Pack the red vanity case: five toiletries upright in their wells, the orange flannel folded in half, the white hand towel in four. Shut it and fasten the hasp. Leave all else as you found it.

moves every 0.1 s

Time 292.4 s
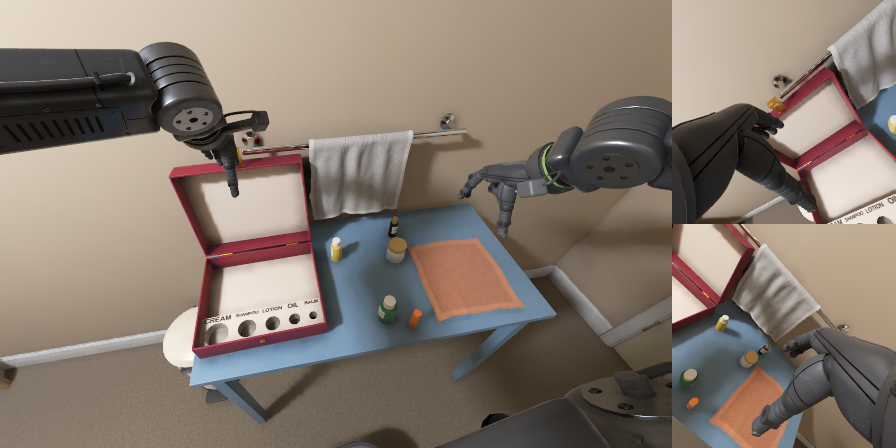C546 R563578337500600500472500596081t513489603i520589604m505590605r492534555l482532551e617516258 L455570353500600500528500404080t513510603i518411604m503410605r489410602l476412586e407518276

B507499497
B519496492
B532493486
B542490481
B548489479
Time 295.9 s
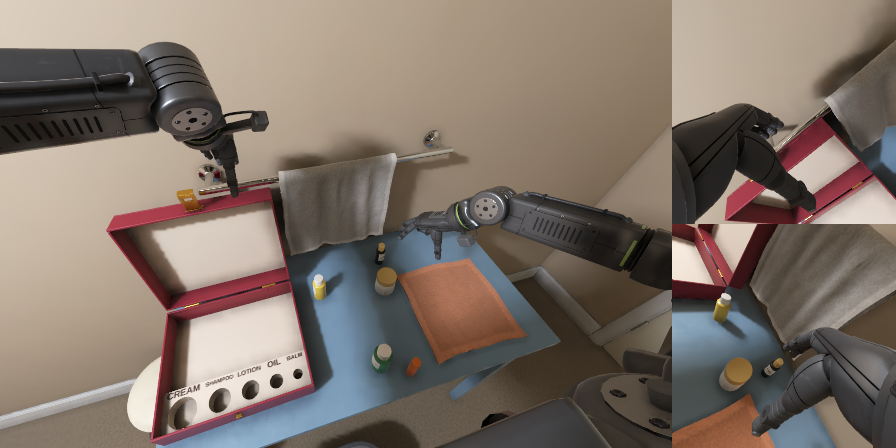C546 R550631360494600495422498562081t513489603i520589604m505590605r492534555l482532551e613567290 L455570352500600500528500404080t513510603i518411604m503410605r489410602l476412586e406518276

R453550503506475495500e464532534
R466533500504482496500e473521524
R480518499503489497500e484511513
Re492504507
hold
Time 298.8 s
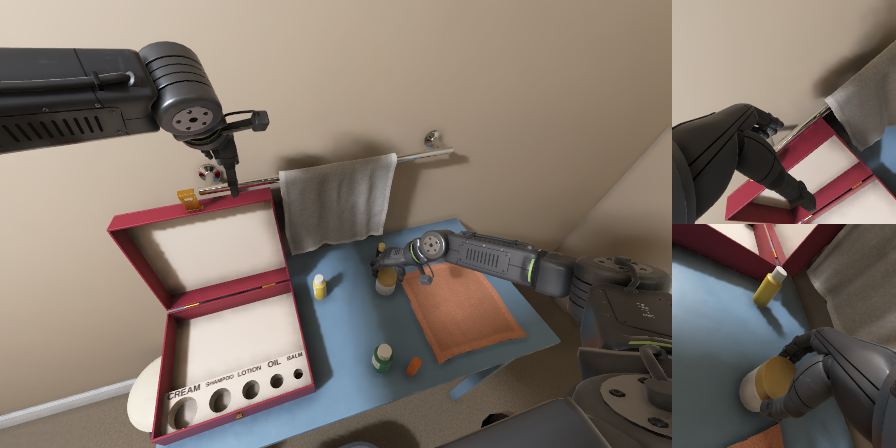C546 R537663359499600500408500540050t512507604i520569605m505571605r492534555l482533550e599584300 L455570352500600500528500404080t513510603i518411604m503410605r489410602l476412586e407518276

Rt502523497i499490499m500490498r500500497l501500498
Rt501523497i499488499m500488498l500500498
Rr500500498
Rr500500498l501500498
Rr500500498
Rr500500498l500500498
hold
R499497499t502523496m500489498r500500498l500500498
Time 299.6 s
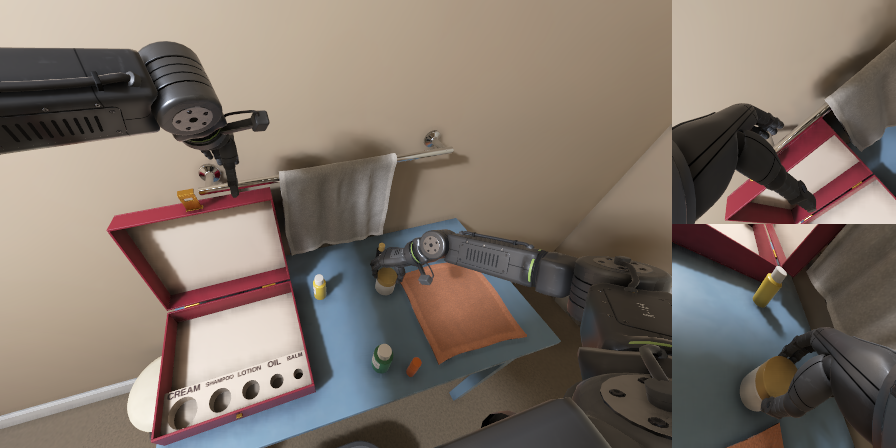C546 R537663359499600500408500540048t512509604i520569605m505570605r492534550l482533545e599584300 L455570352500600500528500404080t513510603i518411604m503410605r489410602l476412586e407518276

R499487499
R499474499
R497457497
R491447493
R476453482r500501499l500501499
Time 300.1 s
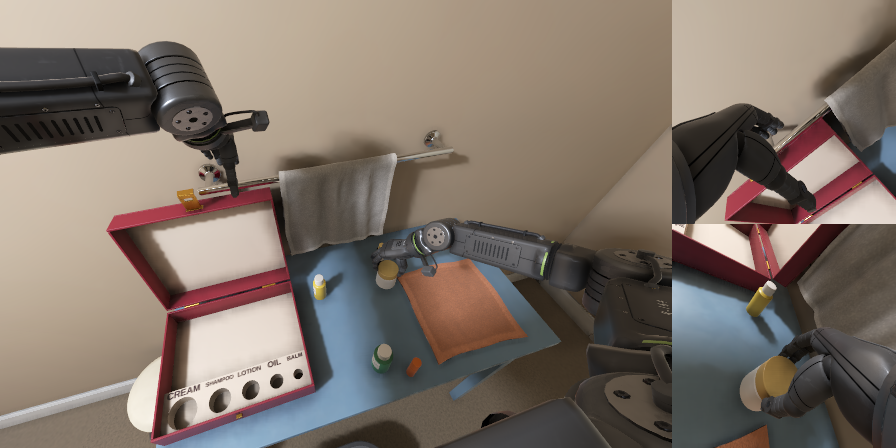C546 R536651359499600500408499540048t513509604i521569605m505570605r492533548l482533544e602579299 L455570352500600500528500404080t513510603i518411604m503410605r489410602l476412586e407518276

R461467472
R449483464e492501508
R444492461e486507511
R441497460r500501500l500501500
R441498459
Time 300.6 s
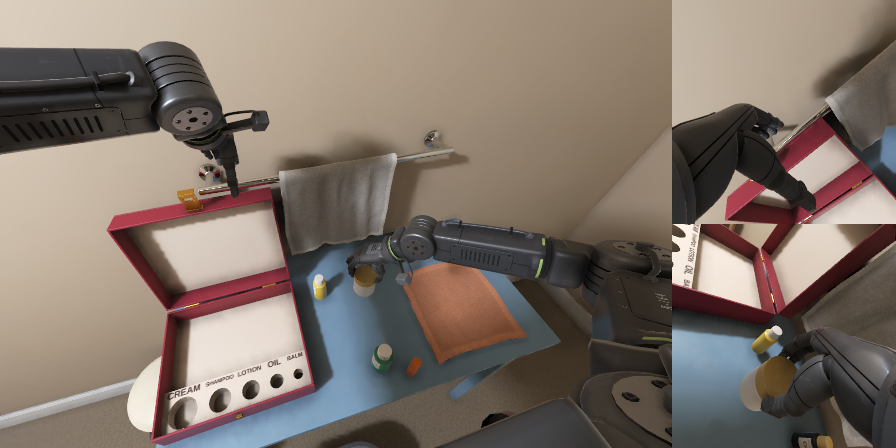C546 R519643347500600500408500540048t513509604i521569605m505570605r492534547l482534543e600578302 L455570352500600500528500404080t513510603i518411604m503410605r489410602l476412586e407518276

R441499459
R441498459
R441498459r499501499
R442499459
R442499460
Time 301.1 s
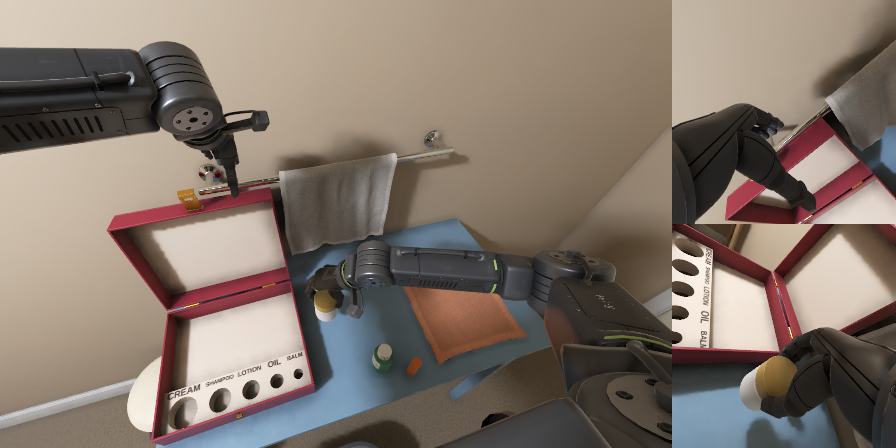C546 R492643329500600500408500540048t513509604i521569605m505570605r491536547l482535543e587590306 L455570352500600500528500404080t513510603i518411604m503410605r489410602l476412586e407518276

R442499459
R442498459e446525506
R442498459
R442498460
R442499460
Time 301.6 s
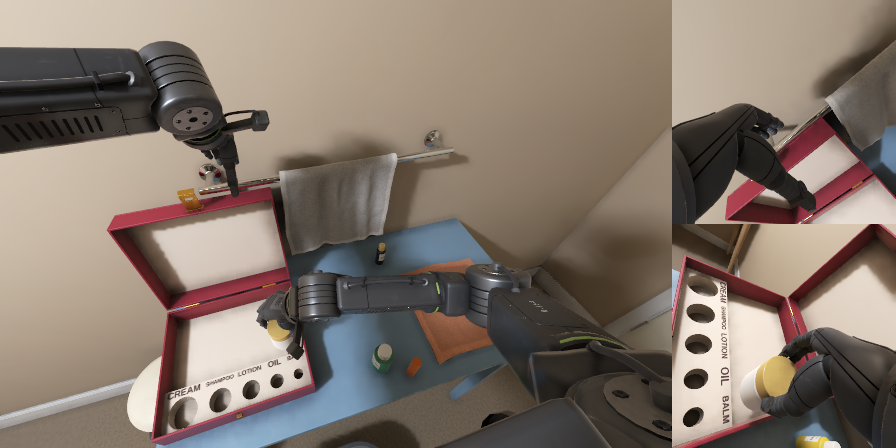C546 R468643313500600500408500540048t513509604i521569605m505570605r491536547l482535543e564601308 L455570352500600500528500404080t513510603i518411604m503410605r489410602l476412586e407518276

R442499459
R443498459
R443498459e437510486
R443498460e438506484
R443498460e438501482
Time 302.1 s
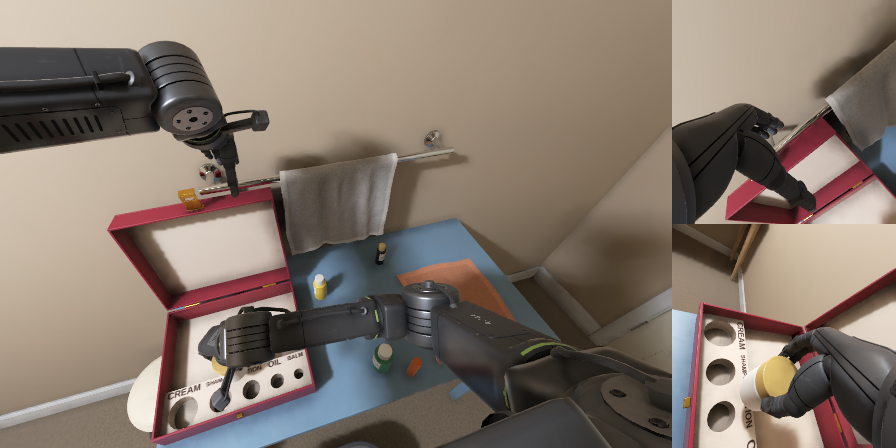C546 R446643298500600500408500540048t513509604i521569605m505570605r491536547l482535543e538607303 L455570352500600500528500404080t513510603i518411604m503410605r489410602l476412586e407518276

R444500460e438490486
R447505462e442485487
R454511467e451488484
R469519477e468497483
R484522488
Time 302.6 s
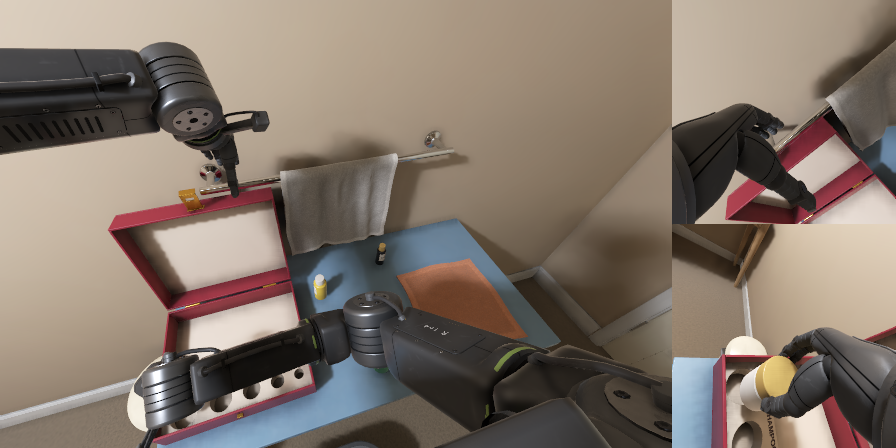C546 R423645282500600500408500540048t513509604i521569605m505570605r491536547l482535543e516604296 L455570352500600500528500404080t513510603i518411604m503410605r489410602l476412586e408518276

R495518496
R500510499
hold
hold
hold
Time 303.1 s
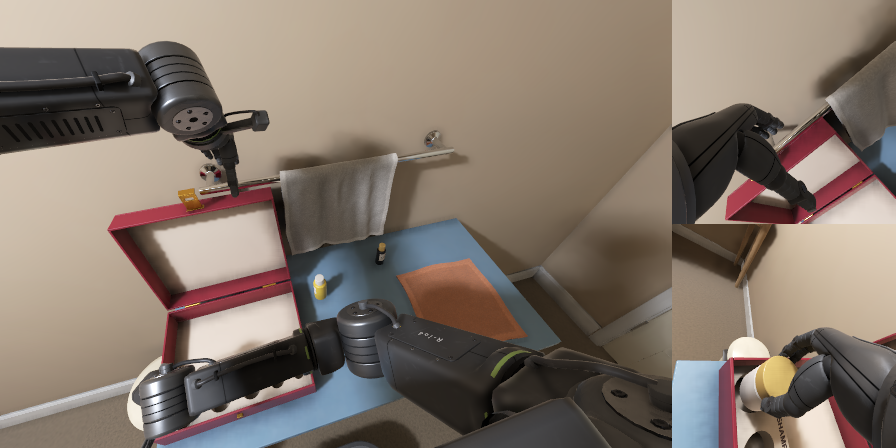C546 R420651281500600500408500540048t513509604i521569605m505570605r491536547l482535543e515605294 L455570352500600500528500404080t513510603i518411604m503410605r489410602l476412586e407518276

hold
hold
R502499500
R503499500
hold
hold
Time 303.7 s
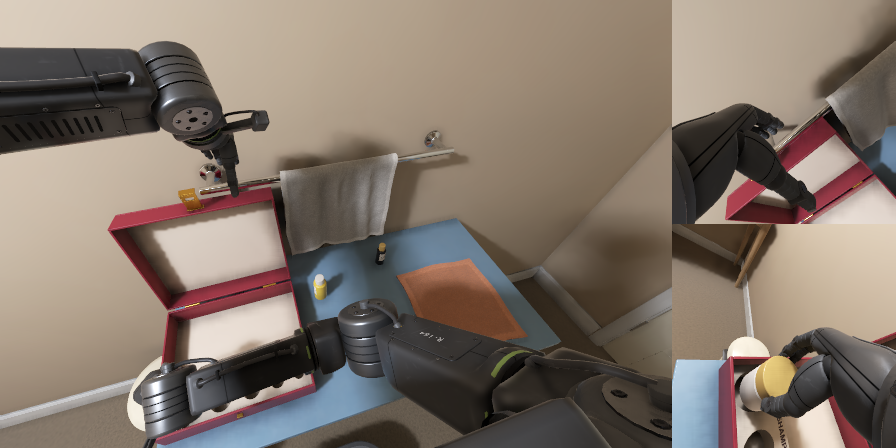C546 R421651281499600500408500540048t513509604i521569605m505570605r491536547l482535543e515605294 L455570352500600500528500404080t513510603i518411604m503410605r489410602l476412586e408518276

hold
hold
R499500498501500498500
R498501496502500496500
R497503496502500496500
R498504497
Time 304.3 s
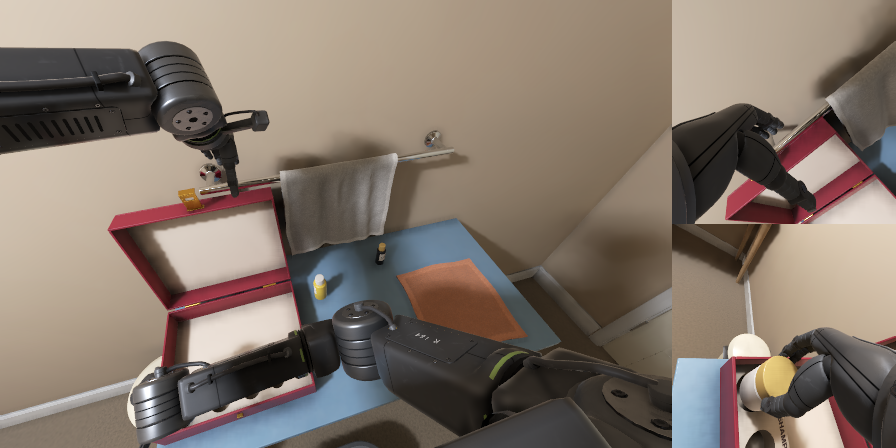C546 R420652280503600501408502540048t513509604i521569605m505570605r491536547l482535543e513604293 L455570352500600500528500404080t513510603i518411604m503410605r489410602l476412586e408518276

R500506498501500499500
R501506499
R502507499
R501507499
R501507499
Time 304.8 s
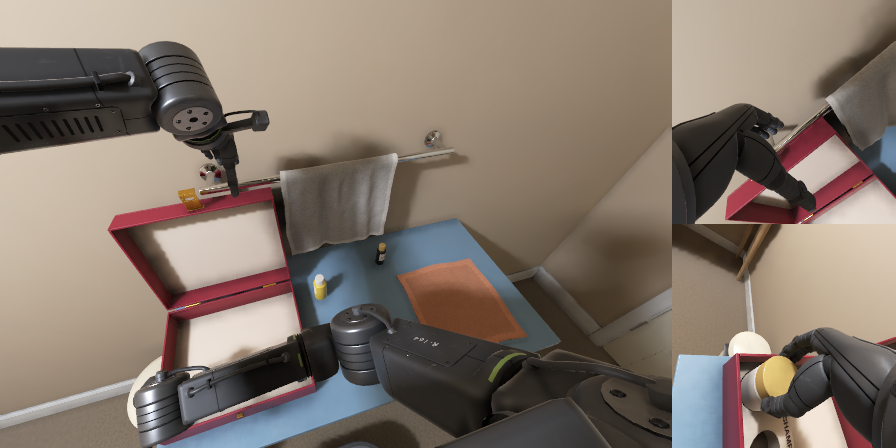C546 R420655280504600502408503540048t513509604i521569605m505570605r491536547l482535543e512605292 L455570352500600500528500404080t513510603i518411604m503410605r489410602l476412586e408518276

R501506499
R501506499
R501506500
R501506500
R501506500
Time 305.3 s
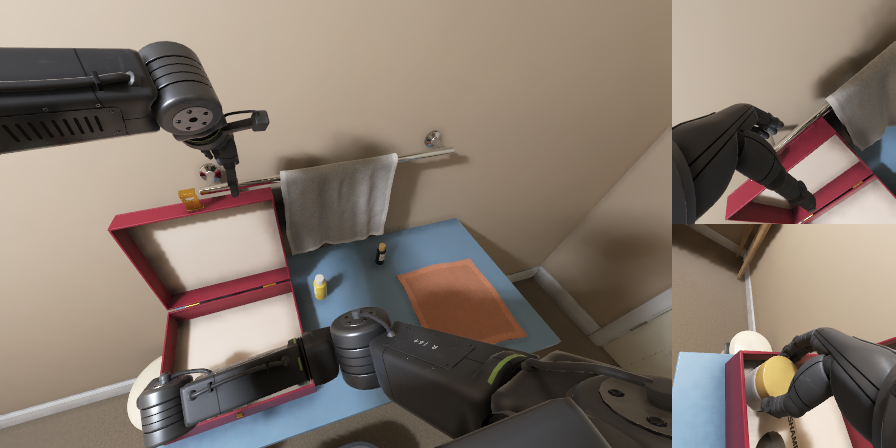C546 R420658280504600502408503540048t513509604i521569605m505570605r491536547l482535543e512606291 L455570352500600500528500404080t513510603i518411604m503410605r489410602l476412586e408518276

R501506499
R501506499
R501506499
R501506499
hold
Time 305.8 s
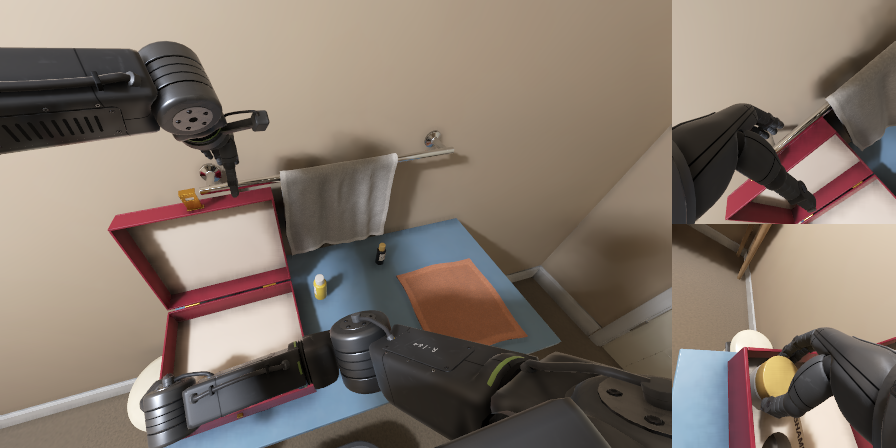C546 R420661280504600502408503540048t513509604i521569605m505570605r491536547l482535543e512606290 L455570352500600500528500404080t513510603i518411604m503410605r489410602l476412586e408518276

hold
hold
Rt500516498i499492499m500492499
Rt500505500i500498500m500498500
R501499500t500499500i500501500m500501500
R501497500t500499500i500501500m500501500
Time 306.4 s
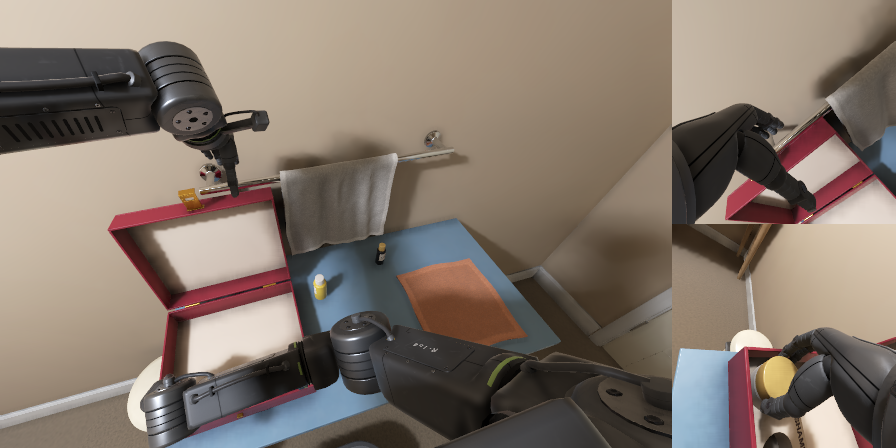C546 R420661280504600502408502540051t512507604i521570605m505571605r491536547l482535543e512607290 L455570352500600500528500404080t513510603i518411604m503410605r489410602l476412586e408518276

R501488500t500499500i500502500m500502500
R503476500t500498500i500503500m500502500
R512465502t500494500i500506500m500506500r500500501l500500501
R524461505t500492500i500507500m500507500r500499503
R541471509t500495500m500504500l501498504
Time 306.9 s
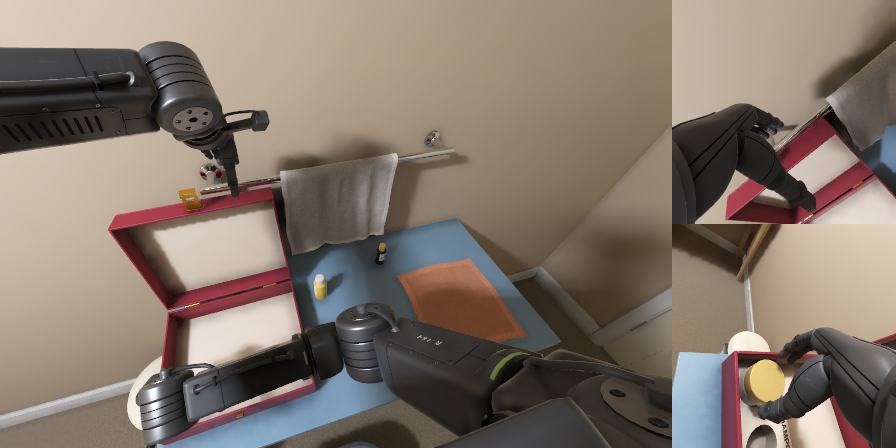C546 R423652281503600502408502540063t512501605i521576605m505578605r491535548l481535544e515605294 L455570352500600500528500404080t513510603i518411604m503410605r489410602l476412586e408518276

R555483513i499503500r500499505l500499503
R564494516l501498503
R567498517499500500500r500500503l501499503
R567500516
R567500516499501500500r500500502e568496515
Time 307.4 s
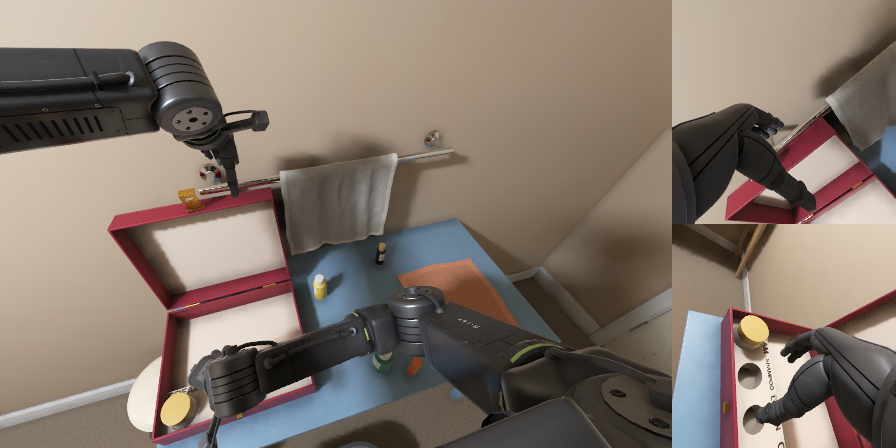C546 R447647287503600502408502540068t512499604i520579605m505579605r491535553l482532549e539607303 L455570352500600500528500404080t513510603i518411604m503410605r489410602l476412586e407518276

R567500516l500500501e569491512
R568500516500500500500e571487509
R568500516500500500500r500499501e572483504
R568500516e573479500
R567500516499500500500e572474495
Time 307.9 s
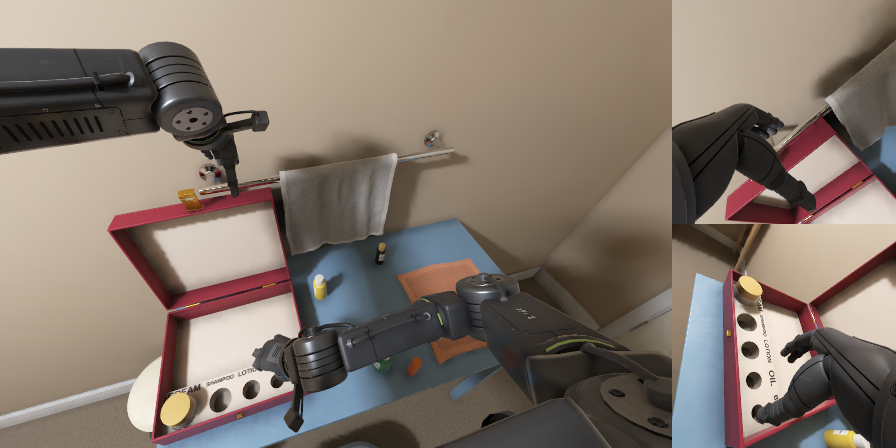C546 R475647294502600502408501540068t512499605i520579605m505579605r491534555l482532550e568602305 L455570352500600500528500404080t513510603i518411604m503410605r489410602l476412586e407518276

R567500516499500500500e571469491
R567500515e569465486
R566500516e566460483
R566500516499500500500
R565500516
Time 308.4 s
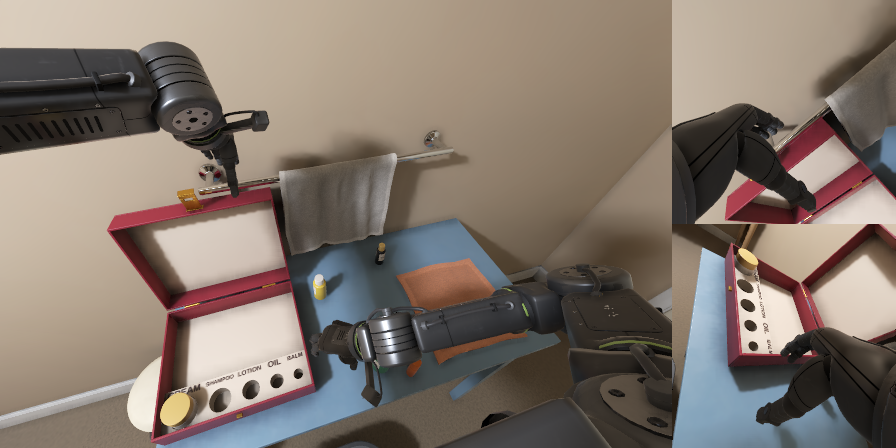C546 R503647301501600501408501540068t512499605i520579605m505579605r491533556l482532550e597588299 L455570352500600500528500404080t513510603i518411604m503410605r489410602l476412586e407518276

R564500515
R560501514500500501500
R548505511
R535508508
R519507504
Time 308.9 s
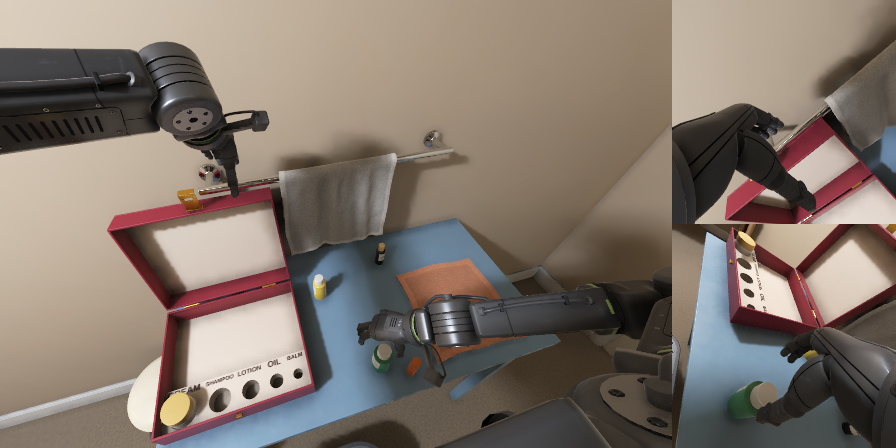C546 R525649307500600500408499540068t512499605i520579605m505579605r491533556l482532550e613572288 L455570353500600500528500404080t513510603i518411604m503410605r489410602l476412586e407518277

hold
hold
hold
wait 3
R498500498
R497500498
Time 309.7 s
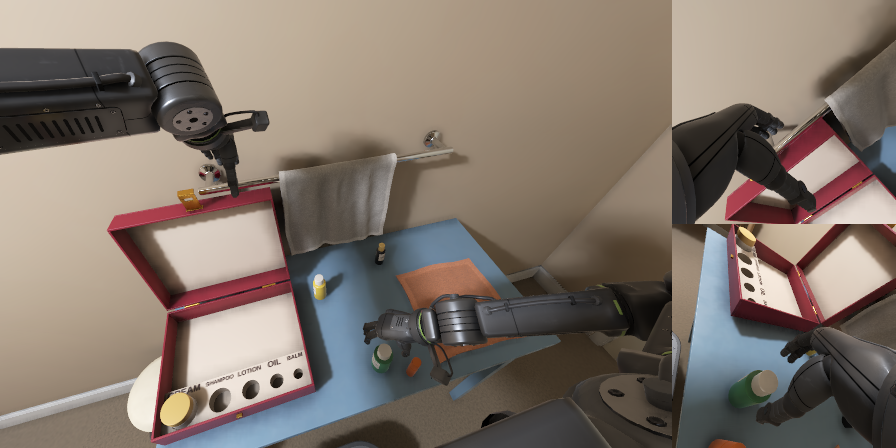C546 R528650307500600500408500540068t512499605i520579605m505579605r491533556l482532550e614571287 L455570353500600500528500404080t513510603i518411604m503410605r489410602l476412586e407518276

hold
hold
hold
R500507497t500502500i500498500m500498500
R500514496t500505500i500495500m500495500
